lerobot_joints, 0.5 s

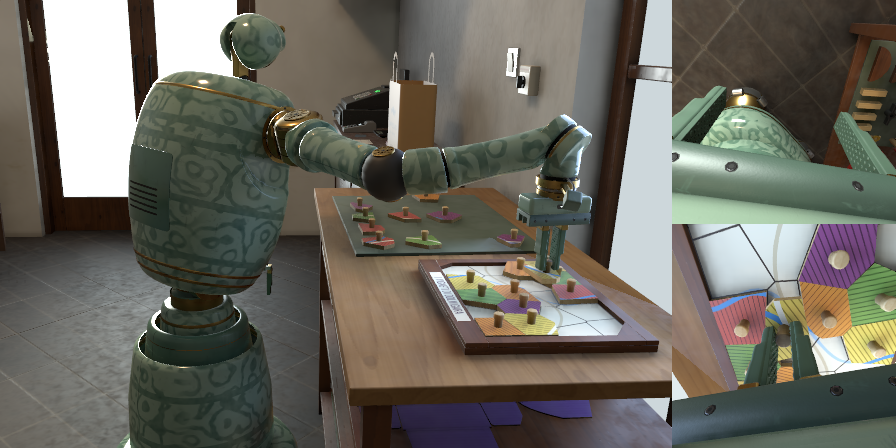R joints 124 109 -88 65 125 -131 126, 230 -766 882, 1 1 -100, -83 55 0, 14. L joints 0 -1 3 105 34 -107 71, 348 255 492, -1 0 -100, 65 -76 0, 110. Torso joints 171. Base. Camera -758 -1239 1243, 68 68 -28, 71 -70 2
{"right_j1.pos": 124.0, "right_j2.pos": 109.0, "right_j3.pos": -87.7, "right_j4.pos": 65.0, "right_j5.pos": 125.3, "right_j6.pos": -131.3, "right_j7.pos": 125.6, "right_grip.pos": 13, "left_j1.pos": 0.3, "left_j2.pos": -0.8, "left_j3.pos": 3.3, "left_j4.pos": 104.6, "left_j5.pos": 34.4, "left_j6.pos": -107.1, "left_j7.pos": 70.9, "left_grip.pos": 100, "t1.pos": 170.7, "forward.pos": 0.0, "left.pos": 0.0, "turn_left.pos": 0.0}

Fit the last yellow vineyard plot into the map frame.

{"right_j1.pos": 124.0, "right_j2.pos": 108.8, "right_j3.pos": -88.9, "right_j4.pos": 63.6, "right_j5.pos": 123.3, "right_j6.pos": -129.0, "right_j7.pos": 124.3, "right_grip.pos": 0, "left_j1.pos": 0.4, "left_j2.pos": -0.8, "left_j3.pos": 3.3, "left_j4.pos": 104.6, "left_j5.pos": 34.4, "left_j6.pos": -107.1, "left_j7.pos": 70.9, "left_grip.pos": 100, "t1.pos": 170.7, "forward.pos": 0.1, "left.pos": 0.1, "turn_left.pos": 0.0}
